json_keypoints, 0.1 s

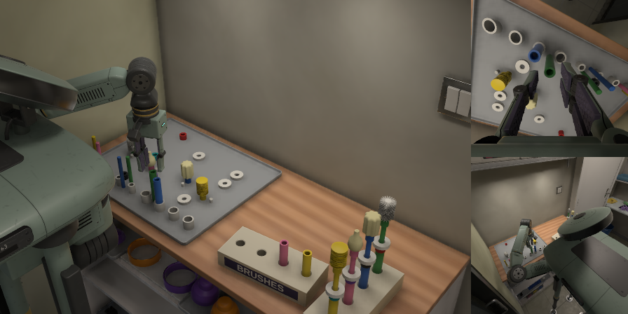R 522 122 128, 0 0 -100, -41 91 0, 35. Base. Camera -240 -874 993, 60 56 -57, 67 -74 -2
{"arm": {"points": [522.3, 121.9, 248.1, 533.1, 96.7, 128.2, 511.0, 146.6, 128.1]}, "base": [0.0, 0.0, 0.000]}

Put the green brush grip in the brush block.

{"arm": {"points": [522.3, 121.9, 230.1, 533.1, 96.7, 110.2, 510.9, 146.6, 110.1]}, "base": [-0.2, -0.1, 0.000]}
